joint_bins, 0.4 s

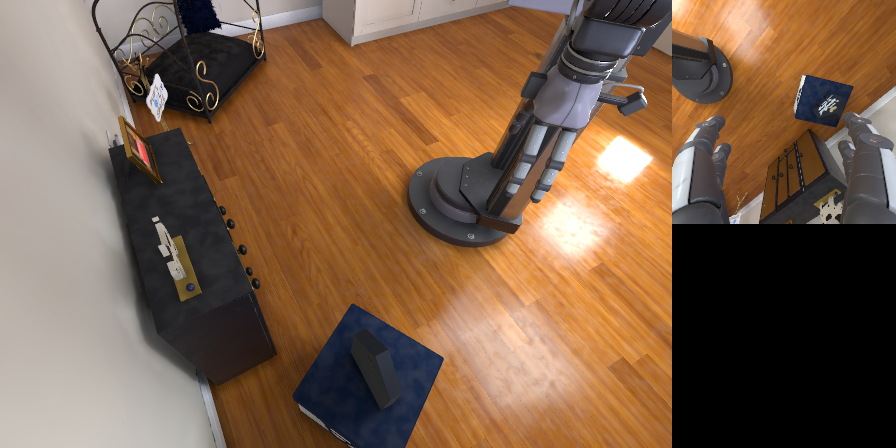R joints -87 95 69 0 -90 -3, 83 644 831, 0 0 -100, 0 100 0, 126, tips 18 -74 147, 18 74 147, -18 74 147, -18 -74 147. Torso joints 747. Camera 254 1135 1225, 16 -56 -82, -95 -31 3

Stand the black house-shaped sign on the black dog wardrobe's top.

132 132 132 134 127 130 229 128 138 128 128 119 128 128 119 128 128 137 128 128
